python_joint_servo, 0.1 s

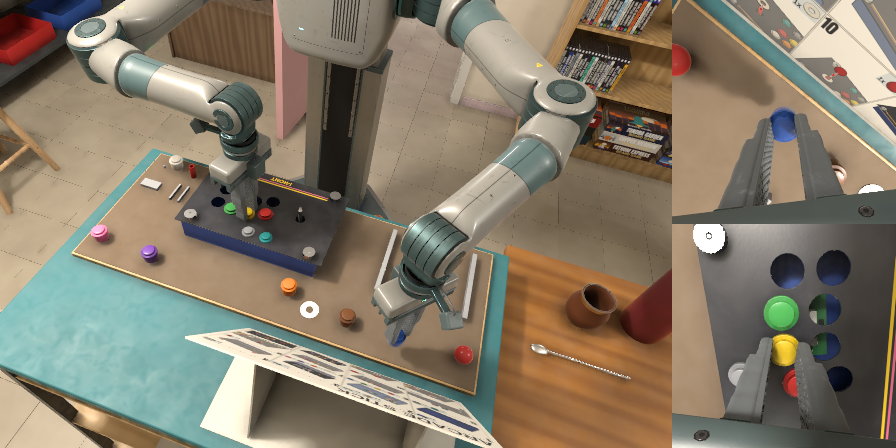R joints 80 18 -84 101 -100 94 3, 568 -13 86, 0 0 -100, -98 20 0, 23. L joints 90 41 -99 71 -87 82 -102, 727 364 89, 0 0 -100, 74 -67 0, 22. Torso joints 714. Base. Camera 1128 319 825, -62 -15 -77, -32 94 8
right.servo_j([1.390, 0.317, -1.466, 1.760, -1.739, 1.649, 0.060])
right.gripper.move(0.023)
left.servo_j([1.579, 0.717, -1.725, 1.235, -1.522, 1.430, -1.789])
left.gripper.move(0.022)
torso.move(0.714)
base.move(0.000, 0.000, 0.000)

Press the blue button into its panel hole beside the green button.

right.servo_j([1.394, 0.316, -1.463, 1.763, -1.735, 1.654, 0.063])
right.gripper.move(0.000)
left.servo_j([1.592, 0.718, -1.722, 1.236, -1.516, 1.446, -1.790])
left.gripper.move(0.000)
